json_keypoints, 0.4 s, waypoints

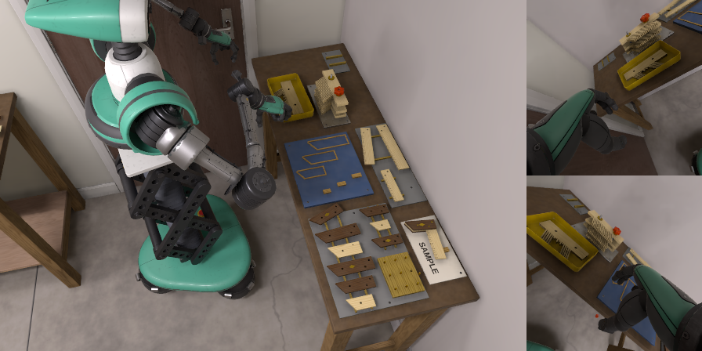R 391 -78 995, 2 2 -100, 100 -6 2, 80, tips 15 -1 124, 24 94 125, 7 95 126, -10 40 66, -22 39 59. L 357 289 1006, -1 0 -100, -100 10 1, 51, tips 15 -14 124, 24 -80 125, 6 -80 125, -10 -40 66, -21 -39 59. Base. Camera -11 -986 2033, 21 55 -81, 91 -41 -4
{"right": {"points": [389.1, -80.6, 1114.8, 341.1, -75.5, 994.0, 441.0, -81.2, 995.6], "thumb": [14.9, -0.7, 124.1], "index": [24.0, 94.3, 125.2], "middle": [6.6, 94.5, 125.5], "ring": [-9.9, 40.5, 66.2], "little": [-21.6, 39.5, 59.1]}, "left": {"points": [357.7, 289.1, 1126.4, 321.4, 292.1, 1006.7, 392.2, 285.2, 1006.1], "thumb": [14.8, -13.6, 124.1], "index": [23.6, -79.9, 125.1], "middle": [6.0, -79.9, 125.1], "ring": [-9.8, -40.3, 65.6], "little": [-21.2, -38.8, 59.4]}, "base": [0.0, 0.0, 0.000]}

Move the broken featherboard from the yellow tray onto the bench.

{"right": {"points": [389.1, -80.8, 1114.7, 341.1, -75.8, 993.9, 441.0, -81.5, 995.5], "thumb": [14.3, -1.0, 124.2], "index": [24.1, 94.5, 125.2], "middle": [6.6, 95.1, 125.5], "ring": [-9.9, 40.5, 66.0], "little": [-21.4, 39.5, 59.1]}, "left": {"points": [357.7, 288.8, 1126.5, 321.2, 291.8, 1006.7, 392.4, 285.0, 1006.2], "thumb": [14.9, -13.4, 124.1], "index": [23.6, -80.0, 125.1], "ring": [-9.9, -40.3, 64.9], "little": [-20.9, -38.8, 59.3]}, "base": [59.6, -5.0, -0.013]}
